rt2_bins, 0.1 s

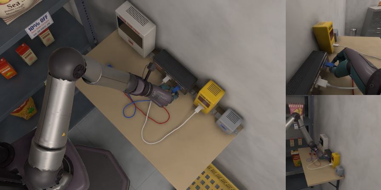R 614 41 47, 67 9 -74, 14 -99 0, 2, tips 16 36 124, 15 61 125, 7 45 62, -10 43 56, -22 42 51. Camera 269 -247 1275, 18 27 -95, 83 -56 0

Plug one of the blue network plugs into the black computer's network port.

0 129 129 128 128 128 127 255 128 128 128 128 128 128 128 128 128 128 128 128 128 128 128
